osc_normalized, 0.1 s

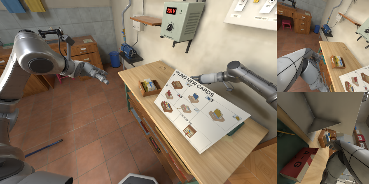R 806 -346 912, 68 15 -72, -21 98 0, 104, tips 6 -37 116, 25 138 116, 6 139 116, -11 139 112. L 498 222 1120, 21 -75 -62, -80 -50 34, 104, tips 9 10 133, 25 -112 135, 6 -113 135, -11 -113 131. Base. Camera 137 12 1396, 71 11 -69, 15 -99 0

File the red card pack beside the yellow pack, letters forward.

[0.000, 0.000, 0.000, 0.000, 0.000, 0.000, -1.00, 0.000, 0.000, 0.000, 0.000, 0.000, 0.000, 0.000, 0.000, 0.000, 0.000, 0.000, 0.000, 0.000, 0.000, 0.000, 0.000, 0.000, 0.000, -1.00, 0.000, 0.000, 0.000, 0.000, 0.000, 0.000, 0.000, 0.000, 0.000, 0.000, 0.000, 0.000, 0.000, 0.000, 0.000]
